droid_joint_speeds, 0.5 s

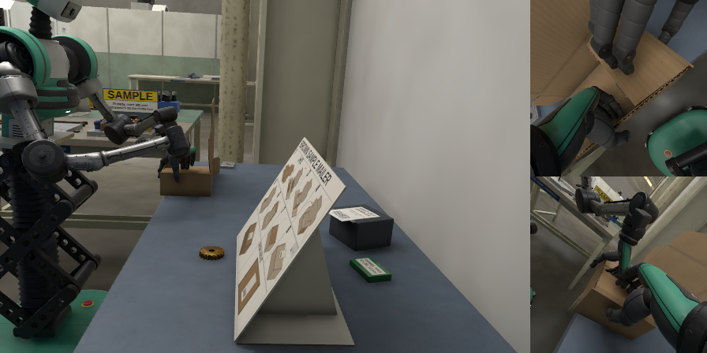R joints 31 27 -24 90 91 -81 -69, 463 -66 875, -1 40 -92, -4 91 40, 51, tips 15 15 124, 21 80 125, 4 80 125, -12 76 122, -28 78 109. L joints 33 18 -43 105 24 -103 43, 414 46 819, -42 3 -91, -91 5 42, 28, tips 15 -18 124, 20 -59 123, 4 -61 122, -12 -64 122, -28 -65 109. Torso joints 268. Base. Camera 660 -1420 1232, 6 96 -26, 100 -5 6

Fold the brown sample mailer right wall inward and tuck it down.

[0.30, -0.03, -0.34, 0.00, -0.44, -0.14, 0.31, 0.50, 0.000, 0.006, -0.001, 0.000, -0.010, 0.000, 0.000, 0.002, -0.001, 0.000, -0.007, 0.000, 0.000, -0.007, 0.000, 0.00, 0.00, 0.00, 0.00, 0.00, 0.00, 0.00, 0.64, 0.000, 0.000, 0.000, 0.000, 0.000, 0.000, 0.000, 0.000, 0.000, 0.000, 0.000, 0.000, 0.000, 0.000, 0.000, 0.000, 0.000, 0.000, 0.000]
